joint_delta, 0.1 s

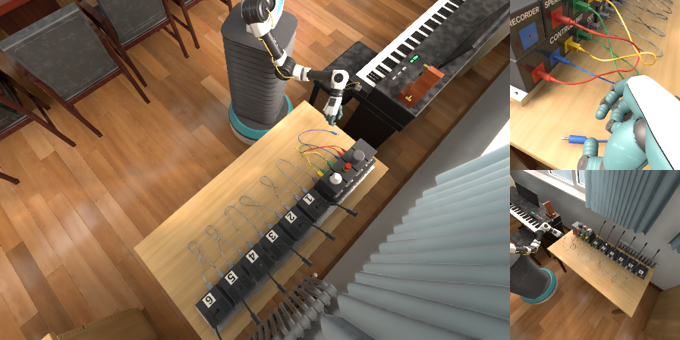R joints 28 -2 81 -46 -91 110, 554 -342 83, 46 -14 -88, -28 -96 0, 14, tips 18 27 106, 18 67 107, 6 44 74, -10 40 66, -21 39 60. Torso joints 325. Base. Camera 424 -1135 1199, -14 32 -94, 92 39 0

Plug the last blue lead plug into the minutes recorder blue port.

R476513527525517466501t500499501i500500500m500500500r500500500l500501499 B500500500
